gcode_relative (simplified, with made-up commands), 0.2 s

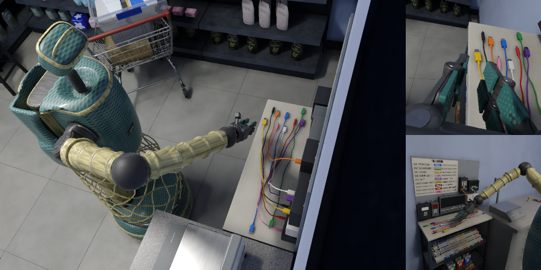R 708 190 120, 16 74 -65, 98 -21 0, 25. Base. Camera 1036 -681 1503, -31 46 -83, 92 35 -15

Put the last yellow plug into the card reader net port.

G91 G1 X10.1 Y26.3 Z-11.0 A5.7 B-0.9 C4.7 S25.2
